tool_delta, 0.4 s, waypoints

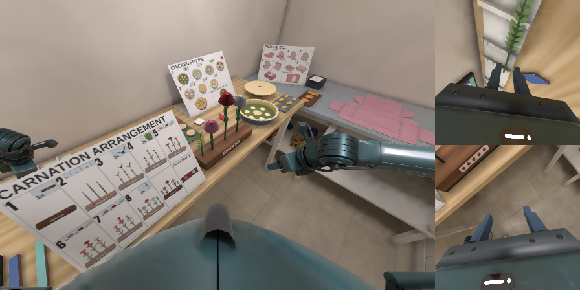R 217 412 309, -17 86 47, 94 0 35, 66. L -709 472 304, -53 84 1, 64 41 -65, 26. Base. Head 0 46. Camera 533, 0 72 70, 100 0 0

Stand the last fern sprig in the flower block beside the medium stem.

R500500500 L500499543500500500488 B500500500
